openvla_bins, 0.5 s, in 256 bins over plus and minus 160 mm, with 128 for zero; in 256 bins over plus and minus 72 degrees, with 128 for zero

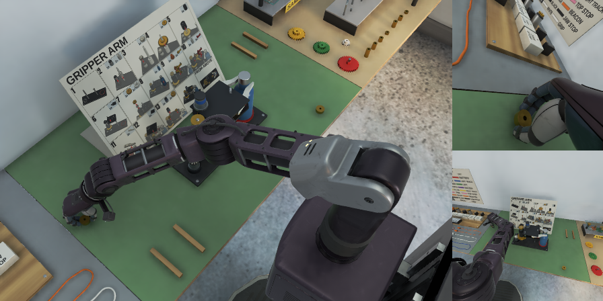R -355 173 1080, 0 53 85, -99 14 -9, 22, tips 13 21 104, 20 55 105, 5 56 105, -8 34 55, -18 33 50. Base. Camera 1022, 0 -53 -85

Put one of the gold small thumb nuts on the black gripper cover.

128 128 128 128 128 128 10 130 143 123 127 122 126 128 123 125 128 128 126 129 128 127 128 128 128
